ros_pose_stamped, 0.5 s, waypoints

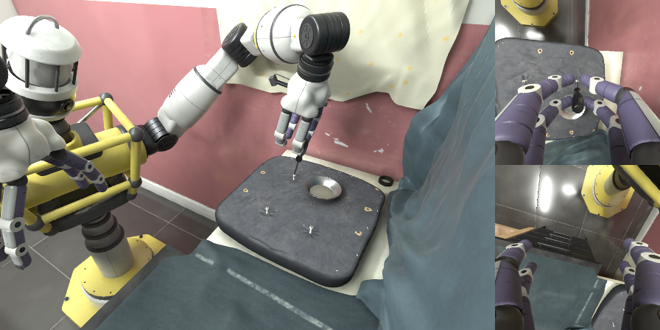R 479 -83 218, 0 0 -100, -58 81 0, 202, tips 29 -117 235, 29 116 235, -29 116 235, -29 -116 235. L 632 568 238, -24 12 -96, -31 93 19, 11, tips 29 19 235, 29 -18 235, -29 -22 235, -29 24 235. Camera 1106 -32 672, -62 53 -58, 65 76 0
right_pose: {position: {x: 0.4788, y: -0.0826, z: 0.2184}, orientation: {x: 0.306, y: -0.952, z: 0.000, w: 0.000}}
right_gripper: {position: 0.2017}
right_thumb: {thumb_x: 0.0295, thumb_y: -0.1166, thumb_z: 0.2346}
right_index: {index_x: 0.0295, index_y: 0.1164, index_z: 0.2347}
right_middle: {middle_x: -0.0295, middle_y: 0.1164, middle_z: 0.2347}
right_ring: {ring_x: -0.0295, ring_y: -0.1164, ring_z: 0.2347}
left_pose: {position: {x: 0.6321, y: 0.5679, z: 0.2378}, orientation: {x: 0.167, y: -0.977, z: -0.078, w: 0.107}}
left_gripper: {position: 0.0112}
left_thumb: {thumb_x: 0.0295, thumb_y: 0.0185, thumb_z: 0.2348}
left_index: {index_x: 0.0295, index_y: -0.0183, index_z: 0.2348}
left_middle: {middle_x: -0.0295, middle_y: -0.0218, middle_z: 0.2349}
left_ring: {ring_x: -0.0295, ring_y: 0.0237, ring_z: 0.2353}

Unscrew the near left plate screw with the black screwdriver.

right_pose: {position: {x: 0.4789, y: -0.0827, z: 0.2178}, orientation: {x: 0.306, y: -0.952, z: 0.000, w: 0.000}}
right_index: {index_x: 0.0295, index_y: 0.1163, index_z: 0.2347}
right_middle: {middle_x: -0.0295, middle_y: 0.1163, middle_z: 0.2347}
right_ring: {ring_x: -0.0295, ring_y: -0.1163, ring_z: 0.2347}
left_pose: {position: {x: 0.6354, y: 0.5919, z: 0.2398}, orientation: {x: -0.271, y: -0.952, z: -0.040, w: 0.134}}
left_gripper: {position: 0.0118}
left_thumb: {thumb_x: 0.0295, thumb_y: 0.0190, thumb_z: 0.2343}
left_index: {index_x: 0.0295, index_y: -0.0185, index_z: 0.2349}
left_middle: {middle_x: -0.0295, middle_y: 0.0261, middle_z: 0.2091}
left_ring: {ring_x: -0.0295, ring_y: -0.0260, ring_z: 0.2090}
